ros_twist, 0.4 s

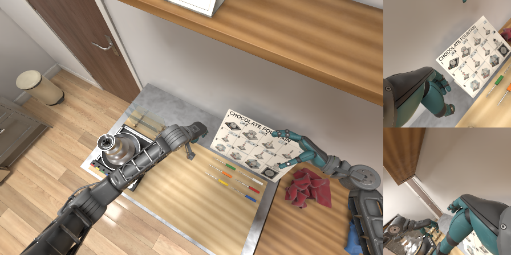R 357 -309 424, -1 94 -34, 100 1 1, 96, tips 15 -12 123, 21 106 124, 4 106 125, -13 107 122. L 454 -32 259, 1 -1 -100, -69 73 -2, 32, tips 15 -23 124, 24 -70 125, 6 -70 125, -10 -40 66. Base. Head 0 68. Camera 217 0 984, 37 0 -93, 0 -100 0

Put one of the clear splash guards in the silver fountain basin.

right_twist: {linear: {x: 0.000, y: 0.000, z: 0.000}, angular: {x: 0.00, y: 0.00, z: 0.00}}
right_gripper: {position: 0.096}
right_thumb: {thumb_x: 0.000, thumb_y: 0.000, thumb_z: 0.000}
right_index: {index_x: 0.000, index_y: 0.000, index_z: 0.000}
right_middle: {middle_x: 0.000, middle_y: 0.000, middle_z: 0.000}
right_ring: {ring_x: 0.000, ring_y: 0.000, ring_z: 0.000}
left_twist: {linear: {x: 0.000, y: 0.000, z: 0.000}, angular: {x: 0.00, y: 0.00, z: 0.00}}
left_gripper: {position: 0.032}
left_thumb: {thumb_x: 0.000, thumb_y: 0.000, thumb_z: 0.000}
left_index: {index_x: 0.000, index_y: 0.000, index_z: 0.000}
left_middle: {middle_x: 0.000, middle_y: 0.000, middle_z: 0.000}
left_ring: {ring_x: 0.000, ring_y: 0.000, ring_z: 0.000}
cmd_vel: {linear: {x: 0.149, y: 0.264}, angular: {z: 0.190}}
head: {pan: 0.00, tilt: 0.00}
